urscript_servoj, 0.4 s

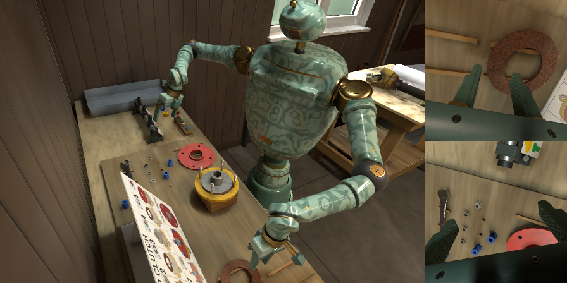R joints 57 85 -61 127 92 -95 -23, 395 -418 198, 29 -17 -94, -95 -13 -27, 110. L joints 70 38 -76 68 95 -84 -54, 589 285 80, 17 -6 -98, 93 -31 18, 40. Torso joints 384. Base. Camera 988 414 832, -60 -52 -61, -69 72 5
servoj([0.9994, 1.4869, -1.0644, 2.2217, 1.6034, -1.6601, -0.4023]) # right
rq_move(0) # right
servoj([1.2222, 0.6613, -1.3301, 1.1922, 1.6529, -1.4686, -0.9446]) # left
rq_move(163) # left
set_torso([0.384])
set_base([0.000, 0.000, 0.0000])

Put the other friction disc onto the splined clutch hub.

servoj([1.1845, 0.6133, -1.3264, 1.1046, 1.6116, -1.4068, -1.0053]) # left
